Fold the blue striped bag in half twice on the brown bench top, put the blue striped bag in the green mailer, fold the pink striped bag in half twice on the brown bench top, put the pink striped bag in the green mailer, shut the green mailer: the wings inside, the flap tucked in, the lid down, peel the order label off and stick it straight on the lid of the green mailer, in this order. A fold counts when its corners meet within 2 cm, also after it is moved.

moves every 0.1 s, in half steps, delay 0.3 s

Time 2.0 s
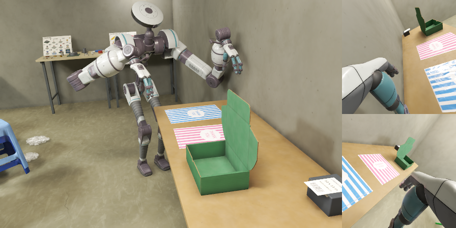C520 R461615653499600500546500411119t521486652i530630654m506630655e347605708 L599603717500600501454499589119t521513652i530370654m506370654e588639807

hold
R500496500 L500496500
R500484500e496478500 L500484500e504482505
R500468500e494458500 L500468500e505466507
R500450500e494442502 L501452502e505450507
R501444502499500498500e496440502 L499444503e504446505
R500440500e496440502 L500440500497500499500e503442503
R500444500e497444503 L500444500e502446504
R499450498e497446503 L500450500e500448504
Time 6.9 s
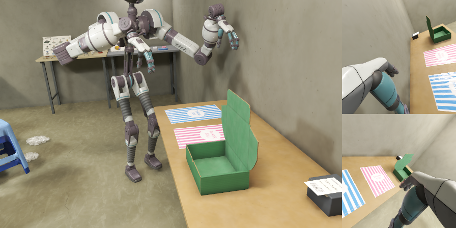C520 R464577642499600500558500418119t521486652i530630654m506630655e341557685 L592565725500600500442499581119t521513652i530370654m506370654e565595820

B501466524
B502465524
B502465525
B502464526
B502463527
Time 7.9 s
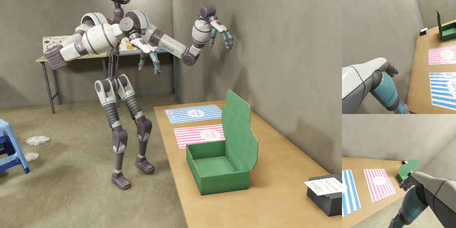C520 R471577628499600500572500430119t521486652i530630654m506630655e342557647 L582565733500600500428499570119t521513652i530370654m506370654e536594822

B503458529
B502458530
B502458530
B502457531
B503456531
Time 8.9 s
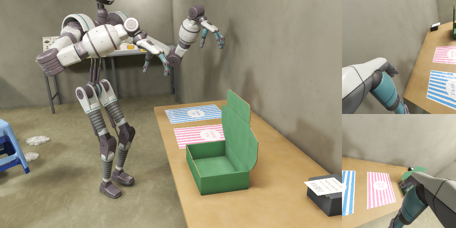C520 R482578614499600499584500447119t521486652i530630654m506630655e352557606 L568565739500600500415499553119t521513652i530370654m506370654e505595817

B503455532
B503456532
B503456531
B503456531
B503456531
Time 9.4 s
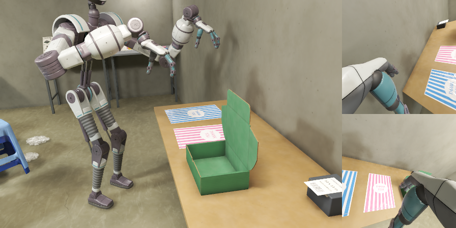C520 R488577607500600499590500456119t521486652i530630654m506630655e360557585 L560565742500600500410500543119t521513652i530370654m506370654e489594812

B502456531
B502457530
B502457530
B503457530
B503458530
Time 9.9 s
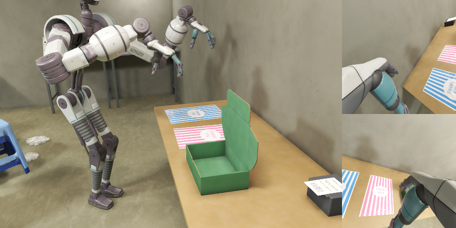C520 R496578602500600499594500466119t521486652i530630654m506630655e371557565 L553565743500600500406499533119t521513652i530370654m506370654e474595805

B502459529
B502459529
B502460528
B502460528
B502461527
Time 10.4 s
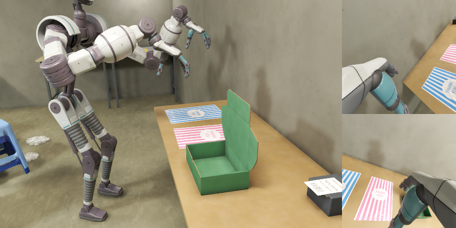C520 R503578597500600499597500475119t521486652i530630654m506630655e380557551 L546565744499600500403499524119t521513652i530370654m506370654e463595799

B502462527
B502463526
B502464525
B502465525
B502466524
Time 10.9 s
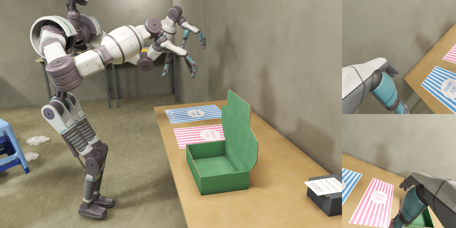C520 R510578594500600499599500485119t521486652i530630654m506630655e393557536 L539565744500600500401499515119t521513652i530370654m506370654e451595790

B502467524
B502468522
B502469522
B501471521
B501472520
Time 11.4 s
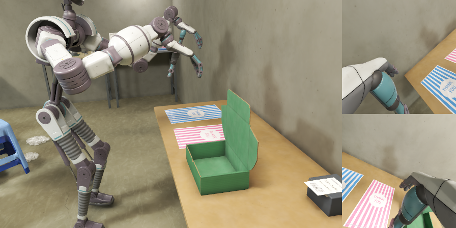C520 R517578591500600499600500494119t521486652i530630654m506630655e408557521 L532565743499600500400499505119t521513652i530370654m506370654e440594780

B501473519
B501474518
B501476517
B501477516
B501478515
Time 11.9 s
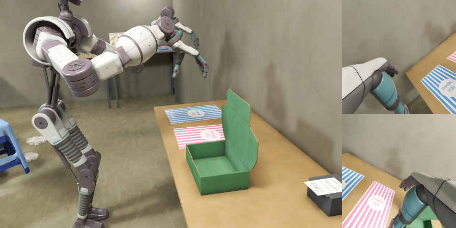C520 R523577590500600499600500501119t521486652i530630654m506630655e416557514 L527565742499600500400499499119t521513652i530370654m506370654e433594774

B501479515
B501481513
B501483512
B501485511
B501486510
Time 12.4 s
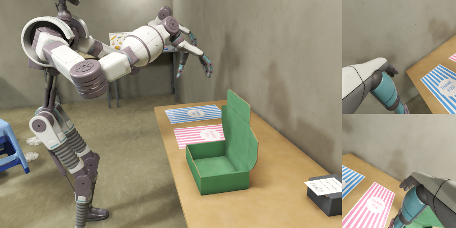C520 R528578588500600499600500507119t521486652i530630654m506630655e427557506 L523565741499600500400499493119t521513652i530370654m506370654e427594767

B500487509
B500488508
B500490507
B500492506
B500494504
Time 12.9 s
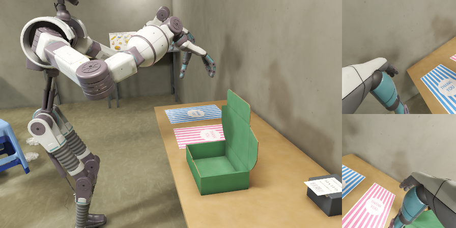C520 R531578588500600499599500511119t521486652i530630654m506630655e433557502 L521565740499600500401499489119t521513652i530370654m506370654e424594763

B500495503
B501497502
hold
hold
R501500502
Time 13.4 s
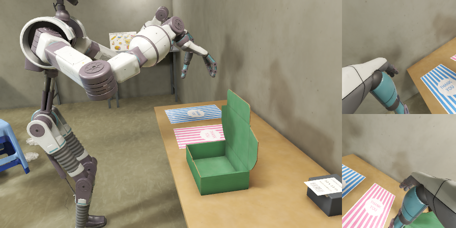C520 R532578588500600499599500512119t521486652i530630654m506630655e435557500 L520565740499600500401499487119t521513652i530370654m506370654e422594761

hold
hold
hold
hold
hold
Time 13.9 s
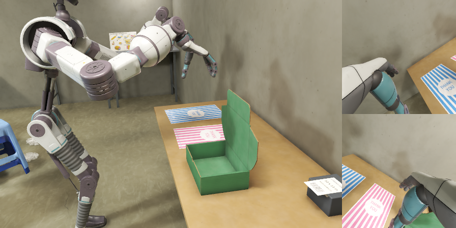C520 R532577588500600499599500512119t521486652i530630654m506630655e436557500 L520565740499600500401499487119t521513652i530370654m506370654e423594761

hold
hold
Li498500500m500512500
Li495500500m500542491
Li493500499m501567464
Li494500499m502561445
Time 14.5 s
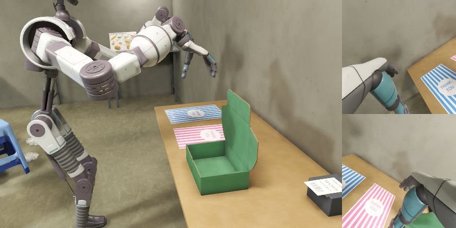C520 R532578588500600499599500512119t521486652i530630654m506630655e436557500 L520565740499600500401499487119t521514652i530370654m506372655e423594761

Lm501534453
Lm500510473
Lm501502490
Lm501501494
hold
